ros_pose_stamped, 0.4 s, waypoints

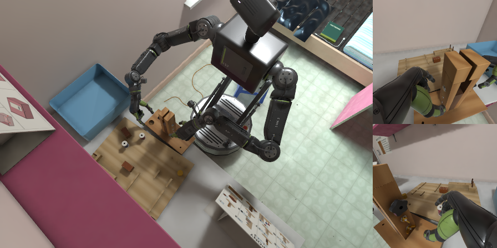R 522 -206 110, -6 73 -68, 96 22 16, 47, tips 15 5 124, 15 89 125, 7 43 74, -10 40 66, -22 39 59. L 476 -40 147, 5 -57 -82, -100 -8 0, 43, tips 15 -7 124, 15 -87 126, 6 -44 75, -10 -40 66, -22 -39 60. Base. Camera 741 265 1261, -27 -24 -93, -68 74 1
right_pose: {position: {x: 0.5219, y: -0.2058, z: 0.1097}, orientation: {x: -0.544, y: -0.736, z: -0.302, w: 0.265}}
right_gripper: {position: 0.0467}
right_thumb: {thumb_x: 0.0145, thumb_y: 0.0045, thumb_z: 0.1242}
right_index: {index_x: 0.0148, index_y: 0.0893, index_z: 0.1252}
right_middle: {middle_x: 0.0065, middle_y: 0.0432, middle_z: 0.0738}
right_ring: {ring_x: -0.0098, ring_y: 0.0403, ring_z: 0.0656}
right_little: {little_x: -0.0216, little_y: 0.0394, little_z: 0.0593}
left_pose: {position: {x: 0.4760, y: -0.0396, z: 0.1473}, orientation: {x: 0.702, y: -0.646, z: 0.220, w: 0.202}}
left_gripper: {position: 0.0432}
left_thumb: {thumb_x: 0.0151, thumb_y: -0.0070, thumb_z: 0.1242}
left_index: {index_x: 0.0149, index_y: -0.0867, index_z: 0.1257}
left_middle: {middle_x: 0.0065, middle_y: -0.0437, middle_z: 0.0745}
left_ring: {ring_x: -0.0102, ring_y: -0.0399, ring_z: 0.0661}
left_little: {little_x: -0.0218, little_y: -0.0389, little_z: 0.0596}
base: {forward: 0.0000, left: 0.0000, turn_left: 0.000}

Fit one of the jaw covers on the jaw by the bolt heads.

right_pose: {position: {x: 0.5587, y: -0.2233, z: 0.1057}, orientation: {x: -0.420, y: -0.873, z: -0.209, w: 0.129}}
right_gripper: {position: 0.0471}
right_thumb: {thumb_x: 0.0146, thumb_y: 0.0042, thumb_z: 0.1242}
right_index: {index_x: 0.0148, index_y: 0.0895, index_z: 0.1251}
right_middle: {middle_x: 0.0065, middle_y: 0.0440, middle_z: 0.0732}
right_ring: {ring_x: -0.0098, ring_y: 0.0397, ring_z: 0.0654}
right_little: {little_x: -0.0215, little_y: 0.0394, little_z: 0.0590}
left_pose: {position: {x: 0.4761, y: -0.0397, z: 0.1473}, orientation: {x: 0.702, y: -0.646, z: 0.221, w: 0.202}}
left_gripper: {position: 0.0430}
left_thumb: {thumb_x: 0.0152, thumb_y: -0.0073, thumb_z: 0.1242}
left_index: {index_x: 0.0156, index_y: -0.0870, index_z: 0.1257}
left_middle: {middle_x: 0.0065, middle_y: -0.0438, middle_z: 0.0738}
left_ring: {ring_x: -0.0103, ring_y: -0.0399, ring_z: 0.0660}
left_little: {little_x: -0.0212, little_y: -0.0394, little_z: 0.0594}
base: {forward: 0.0001, left: 0.0000, turn_left: 0.000}
